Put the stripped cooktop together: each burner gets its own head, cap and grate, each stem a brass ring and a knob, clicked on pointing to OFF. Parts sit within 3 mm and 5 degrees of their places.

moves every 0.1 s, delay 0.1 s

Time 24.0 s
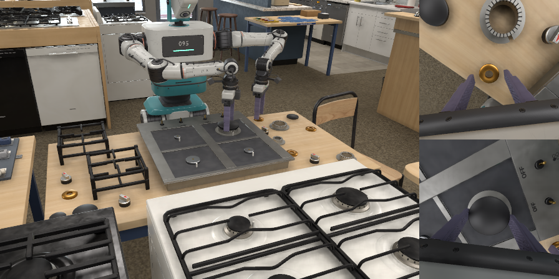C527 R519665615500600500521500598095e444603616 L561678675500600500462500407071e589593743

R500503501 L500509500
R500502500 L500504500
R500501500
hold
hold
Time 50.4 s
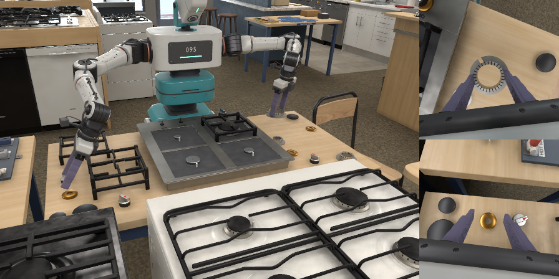C527 R378667502452586485470500595071e380596580 L576659644488599512569500573071e600590710

L473492472500533500500
L473498472500533500500
L474499471500534501500e494484450
L474500471499534501500e491485454
L474500471499533500500
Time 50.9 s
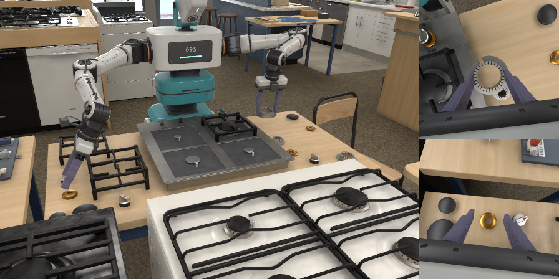C527 R378667502452586485470500595071e380596580 L561654629498598518599500516071e600579681

L474500471499533500500
L474500470500534501500
L474500470500534501500
L474499471499533500500e478494463
L473499471499533500500e477494466
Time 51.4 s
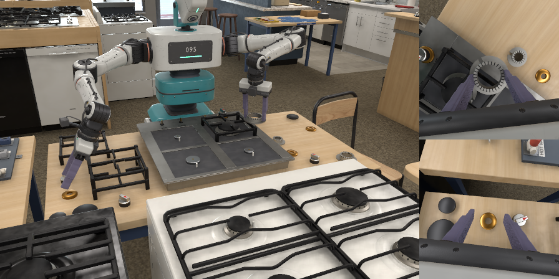C527 R378667502452586485470500595071e380596580 L547654613508598516588500453071e591575656

L473499470499534501500e476497468
L473500469499534501500
L473500469499534500500
L473500470500534500500
L473499470500534500500
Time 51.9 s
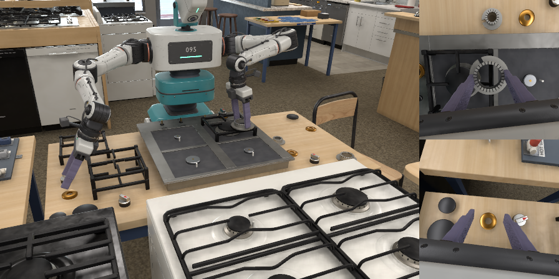C527 R378667502452586485470500595071e380596580 L532654596516598507542500409071e578574638

L473500470499534500500e475500480
L472500469499534501500e475500482
L472499469499534501500e477503484
L472499469499534500500e477505485
L472500470499534500500e476504486
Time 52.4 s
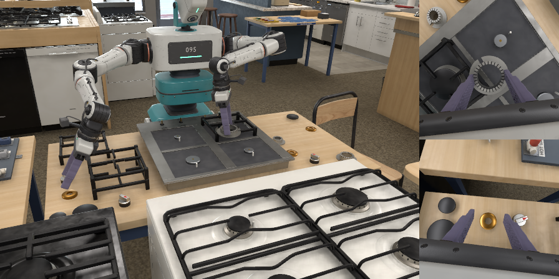C527 R378667502452586485470500595071e380596580 L518654581517598498485501401071e563576627

L471500470500534501500e476505487
L470499470500534501500e476507488
L471500470499534500500e475506489
L471500470499534500500e474507490
L471500470499534500500e473507491
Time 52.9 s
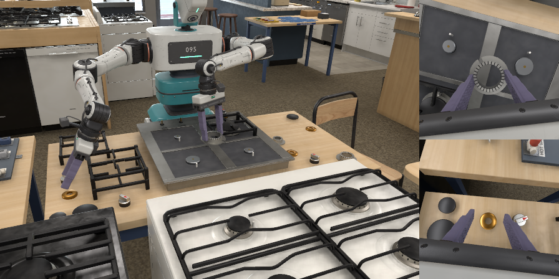C527 R378667502452586485470500595071e380596580 L502654564512599489428501430071e549579620

L471502471499533501500
L473505473499531501500
L478513478499526500500
L484518484499519500500
L491517491499511500500
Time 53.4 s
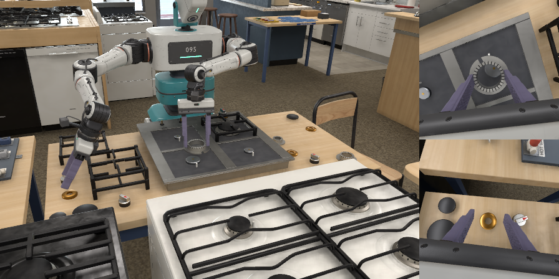C527 R378667502452586485470500595071e380596580 L485657548502599483401500488071e534585615

L496511495499505500500
L499505498
hold
hold
hold
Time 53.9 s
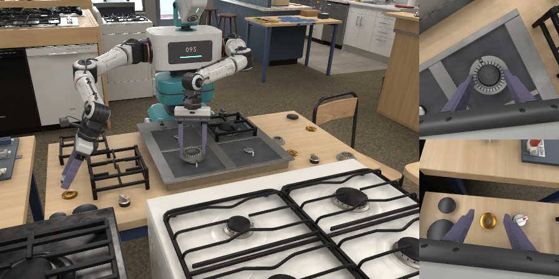C527 R378667502452587485470500595071e380596580 L483662545500598482400500499071e530589615

R500503501 L501502501
R499507502 L501505501
R499514501 L501507501
R500520501 L500507500
R500523500 L500507500
R500522500 L500507500
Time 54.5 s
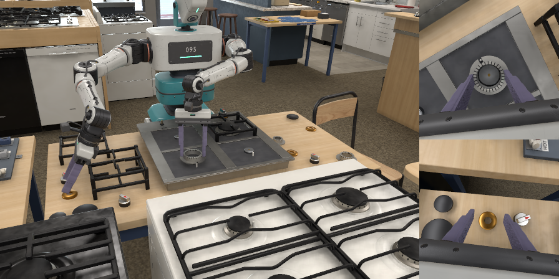C527 R377673503452586485470500595071e380599581 L483665546500598482400500499071e531591615

R500516500 L500506500
R500509500 L500505500
R501504500 L500503500
L500502500
R500500500 L500501500
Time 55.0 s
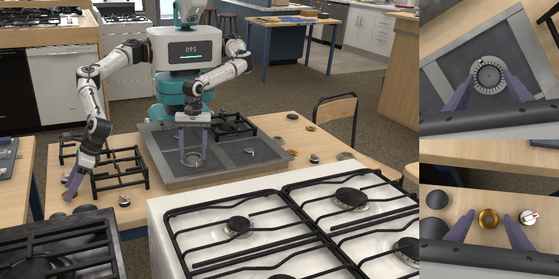C527 R377680503452586485470500595071e382603580 L483668546500598482400500499071e530593615

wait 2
R500500500500500500460 L500501500500500500512
R500500500500500500460
R500500500500500500460
R500500500500500500460
R500500500500500500460
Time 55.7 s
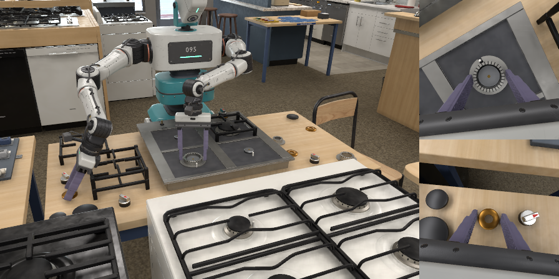C527 R377680503452587485470500595048e382603580 L483669546500598482400500499083e530593615

R500500500500500500490
R500497500500500500490 L500497500
R500491500500500500490 L500491500
R500480500 L501486501
R500467500 L503484502e505488501
R501459504501502500500 L509487506500498500500e513487502
